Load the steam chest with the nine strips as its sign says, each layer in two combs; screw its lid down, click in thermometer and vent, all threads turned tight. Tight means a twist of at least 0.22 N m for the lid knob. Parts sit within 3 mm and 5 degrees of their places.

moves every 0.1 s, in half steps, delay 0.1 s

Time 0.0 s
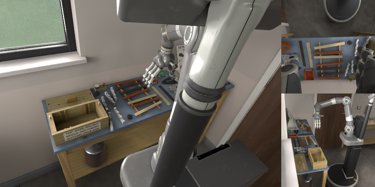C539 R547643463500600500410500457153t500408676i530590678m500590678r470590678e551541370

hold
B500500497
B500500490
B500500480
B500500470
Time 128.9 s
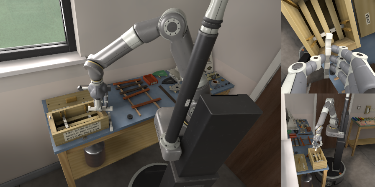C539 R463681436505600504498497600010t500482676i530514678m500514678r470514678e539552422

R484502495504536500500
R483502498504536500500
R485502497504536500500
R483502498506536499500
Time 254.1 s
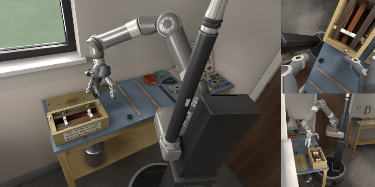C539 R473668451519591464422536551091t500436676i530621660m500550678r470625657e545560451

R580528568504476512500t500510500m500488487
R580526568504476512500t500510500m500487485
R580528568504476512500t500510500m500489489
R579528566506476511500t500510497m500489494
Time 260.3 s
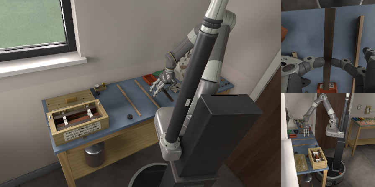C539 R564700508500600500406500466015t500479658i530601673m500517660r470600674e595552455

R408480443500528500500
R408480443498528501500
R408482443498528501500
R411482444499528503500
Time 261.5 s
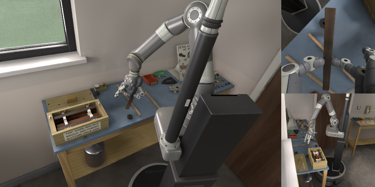C539 R506688471500600501404499527015t500479658i530601674m500517660r470600674e566547440

R409480445498528501500
R409482445499528503500
R409482445501526502500
R410480442501526502500
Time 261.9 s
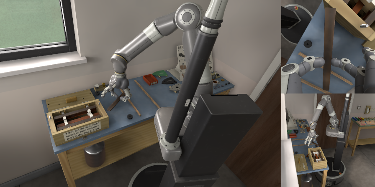C539 R486684459500600501412499547015t500479658i530601674m500517660r470600674e556548438

R410480442499528503500
R409482445499528503500
R409482445500528500500
R408480443500528500500
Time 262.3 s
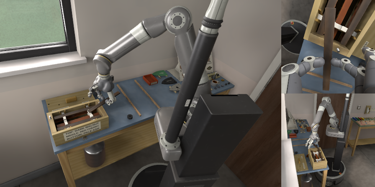C539 R466680447500600501424499565015t500479658i530601674m500517660r470600674e545552435

R408482443499526503500
R411488444499526503500
R413500445501526502500
R421514450501524502500
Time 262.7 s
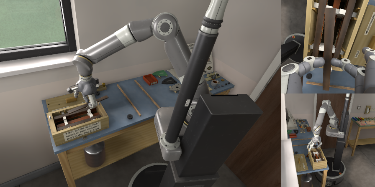C539 R446676434500600501439499579015t500479658i530601674m500517660r470600674e532559431

R448530467501516502500
R477538487
R496526497499502503500
R500508500
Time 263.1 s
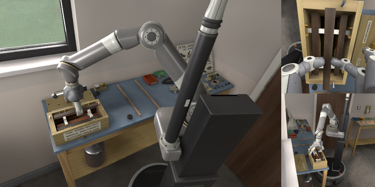C539 R433682426500600502450499586015t500479658i530601674m500517660r470600674e521567427

hold
hold
Ri500504498r500504498
hold
Ri500504498r500504498
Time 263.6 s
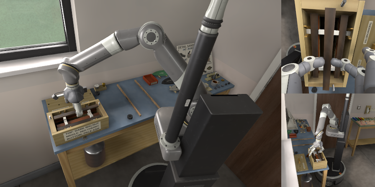C539 R433683426499600501450499587015t500479658i530602673m500517660r470602673e521567428

Ri500504498r500504498
Ri500504498r500504498
Ri500504497r500504498
Ri500504497r500504497
Ri500504497r500504497
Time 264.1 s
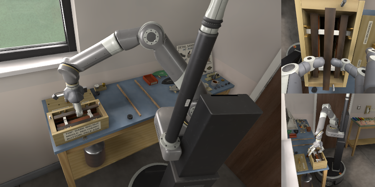C539 R433683426499600501450498587015t500479658i530608670m500517660r470608670e521567428

hold
hold
R500520500496500497500
R500538500494500497500e484526520
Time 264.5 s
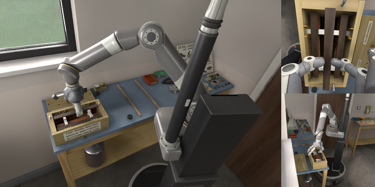C539 R433683426499600501450499587015t500479658i530611667m500517660r470611667e521567428

R499540503495500496500e484528520
R501532502496500497500e486520512
R502524499
R500516500
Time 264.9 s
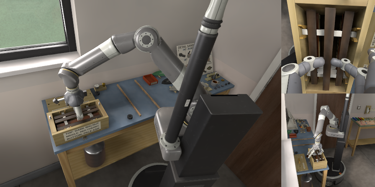C539 R433692426502600497450503587015t500479658i530612667m500517660r470611667e517572431

R500508500
hold
hold
hold
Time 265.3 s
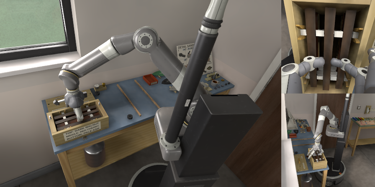C539 R433693426502600497450503587015t500479658i530612667m500517660r470611667e517573431

Ri500503498m500496498r500503498
R501498502t500501500i500501499m500499500r500501499
R501496502t500499500i500499500m500501500r500499500
R500494500t500497500m500502500
R500494500t500496500i500499501m500504500r500499501
R502494499t500497500i500506496m500504500r500506496
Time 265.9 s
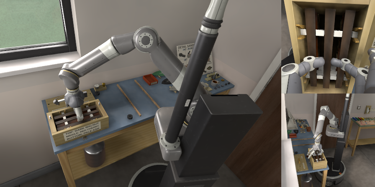C539 R433693426502600497450503587016t500478658i530611667m500517660r470611667e517573431

R502492499t500499500i500509494r500508494
R500490500i500510492r500510493
Ri500508494m500501500r500508494
Ri500505496r500506495
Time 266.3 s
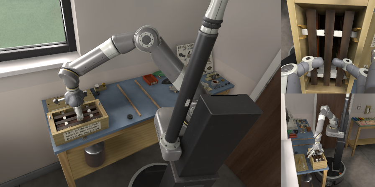C539 R433691426502600497450503587022t500476658i530619662m500521660r470618662e517572431

Ri500503497
Rr500504496
R502496499i500501499r500505496
R502482499i500505496
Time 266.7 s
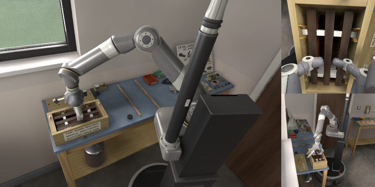C539 R433691426502600497450503587023t500476658i530622660m500521660r470620661e517572431

R500466500i500505496
R501460502i500503497
R501462502
R500476500
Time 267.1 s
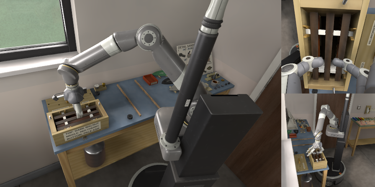C539 R433685426502600497450503587023t500476658i530625657m500521660r470625657e520570430

Ri500503497
hold
hold
Ri500503497r500499500
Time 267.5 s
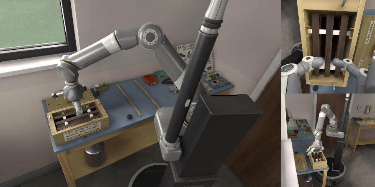C539 R433682426502600497450503587023t500476658i530622659m500521660r470625657e521568430

Rt500493508i500499501m500508507r500495504
Rt500474518i500488509m500529518r500485512
Rt500448520i500481513m500547519r500474517
Rt500445512i500474516m500554511r500471517
Rt500453501i500478511m500538502r500478511
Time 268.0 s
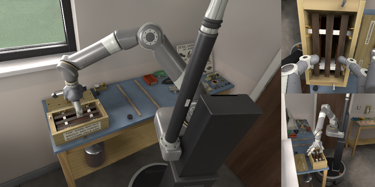C539 R433682426502600497450503587089t500444678i530609669m500556680r470607670e520568430

Rr500489505
Rm500512498
Ri500498501
Rt500503499i500498499m500499498r500498499
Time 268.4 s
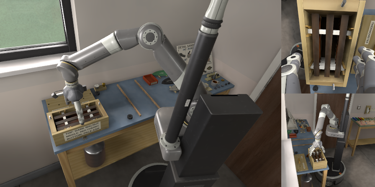C539 R433682426502600497450503587153t500409676i530591678m500585679r470591678e520568430

Rt500506501i500491502m500487503r500492502
Rt500529508i500479506m500479506r500479506
Rt500533509i500479506m500479505r500479506
Rt500533507i500479504m500478503r500479504
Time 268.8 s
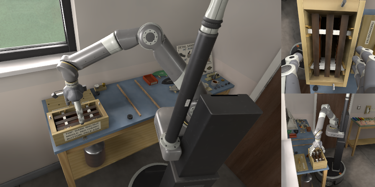C539 R433682426502600497450503587139t500416678i530583680m500578681r470583680e520568430

Rt500528503i500478503m500478502r500478503
Rt500520501i500478502m500478501r500478502
Rt500516500i500478501m500479500r500478501
Rt500513498i500479499m500479498r500478499
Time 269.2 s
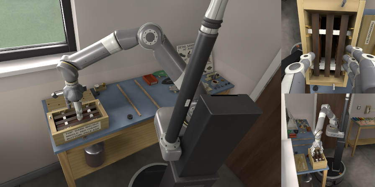C539 R433682426502600497450503587072t500453685i530552685m500548685r470552685e520568430

Rt500512497i500479498m500480497r500479498
Rt500512496i500482497m500484497r500482497
Rt500512495i500486497m500487496r500487497
Rt500512494i500491496m500491496r500491496
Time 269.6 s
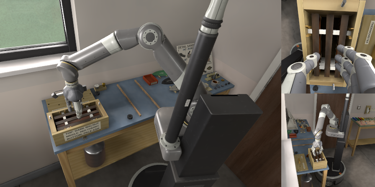C539 R433682426502600497450503587039t500466683i530531683m500528682r470531683e520568430

R499498503t500510494i500493496r500493496
R495488512i500495497r500495497
R486478525r500497498
R475484550
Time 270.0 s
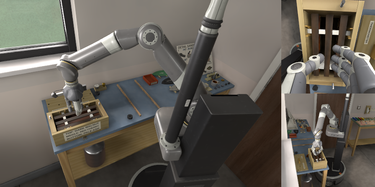C539 R433681427502600497450503587018t500478676i530520679m500519678r470520679e520569430

R462496573503500501500
R455506586504500503500
R453510589
R454510591504500503500
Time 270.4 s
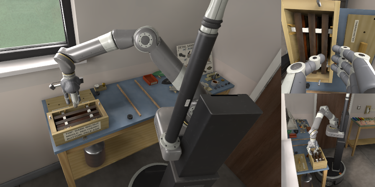C539 R425679442501600499450502587017t500479676i530519678m500519678r470519678e516575434

R452512592
R453514589504500503500
R456520587505502504500
R462532577505502504500
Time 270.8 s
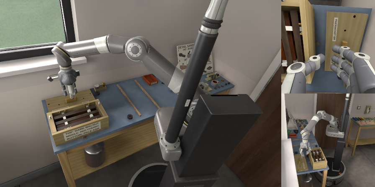C539 R415682462501600500450500587017t500479676i530519678m500519678r470519678e508590440

R471542564506500503500
R481548537
R492546511
R498528501
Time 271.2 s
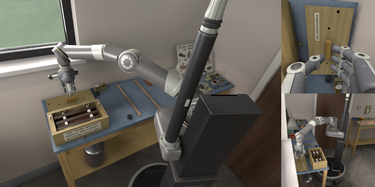C539 R408691475499600503451497587017t500479676i530519678m500519678r470519678e502607442

hold
hold
hold
hold
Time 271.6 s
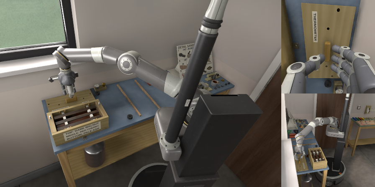C539 R408694475498600504451496587017t500479676i530519678m500519678r470519678e502609443

R502516499t500495500i500504500m500504500r500505500
R502532499t500491500i500508500m500508500r500509500
R502538499500498500500i500508500m500508500
R502534499
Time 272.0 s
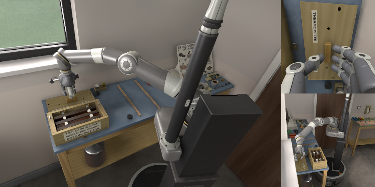C539 R408698475498600504451496587023t500476676i530522678m500522678r470522678e502610443

R502530499
R500526500
R498516501
R500504500
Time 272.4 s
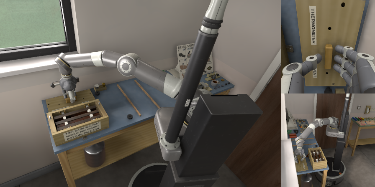C539 R408705475498600504450496586034t500470676i530527678m500527678r470528678e501613443

hold
hold
hold
hold
Rt500504500i500494500m500494500r500495500
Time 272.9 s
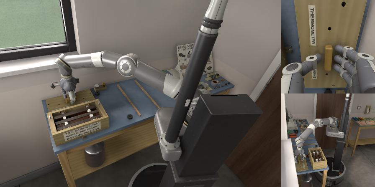C539 R408705475498600504450496586034t500470676i530527678m500527678r470528678e501613443

hold
Rt500504500i500494500
Rt500504500i500494500m500494500r500495500
Rt500504500i500494500m500494500r500495500
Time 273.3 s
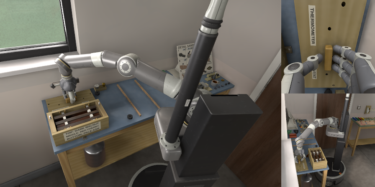C539 R408705475498600504450496586025t500474676i530522678m500522678r470523678e501613443

Rt500504500i500494500r500495500
Rt500504500i500499499m500499499r500495500
Rt500501500r500495500
Rt500499500r500499500
